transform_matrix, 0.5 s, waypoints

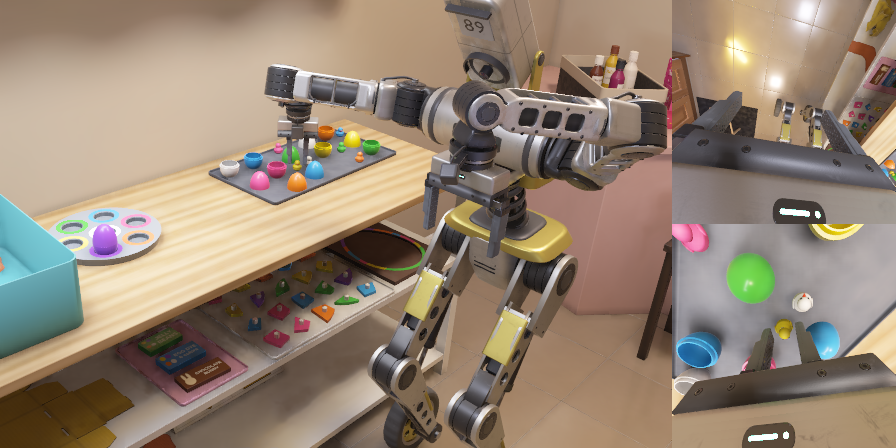R 5 -636 37, 0 0 -100, -68 74 0, 31. L 499 235 328, 0 0 -100, 0 -100 0, 110. Base. Camera 1406 796 882, -66 -60 -46, -69 72 5
right matrix: -0.736 -0.677 -0.004 0.005 -0.677 0.736 -0.001 -0.636 0.004 0.002 -1.000 0.037; gripper: 0.031
left matrix: 1.000 0.000 0.000 0.499 0.000 -1.000 -0.001 0.235 0.000 0.001 -1.000 0.328; gripper: 0.110
base: 0.000 0.000 0.000

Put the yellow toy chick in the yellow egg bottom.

right matrix: -0.736 -0.677 -0.004 0.004 -0.677 0.736 -0.001 -0.635 0.003 0.002 -1.000 0.038; gripper: 0.013
left matrix: 1.000 0.000 0.000 0.499 0.000 -1.000 0.000 0.235 0.000 0.000 -1.000 0.328
